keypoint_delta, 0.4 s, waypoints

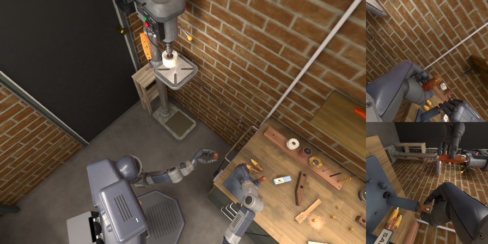R 325 1166 272, 51 63 58, -74 -3 68, 9, tips 13 30 124, 16 62 126, 6 44 68, -10 41 61, -21 40 55. L 161 1115 326, 100 1 -9, -9 0 -100, 17, tips 15 -30 124, 21 -62 126, 4 -61 126, -13 -60 121, -28 -56 109. Base. Camera 1295, -1 90 43, 100 1 0

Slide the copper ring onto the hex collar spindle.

R501509499493500507506501495t500504499i500497499m500500500r500500500l501500501 L500500500501500514499500485t501467486i499519493m501510496r500504498 B500500500
